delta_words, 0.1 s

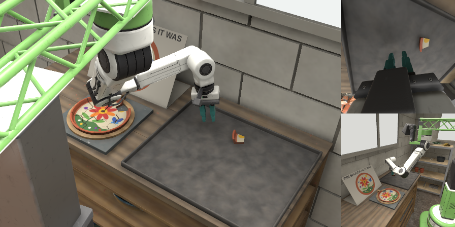R 145 1028 1239, 16 99 -3, 98 -17 -14, 23. Base. Camera 1970, 0 63 77, 100 -1 0

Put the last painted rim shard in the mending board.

R right 52 down 8 near 15 cw 1 tipright 5
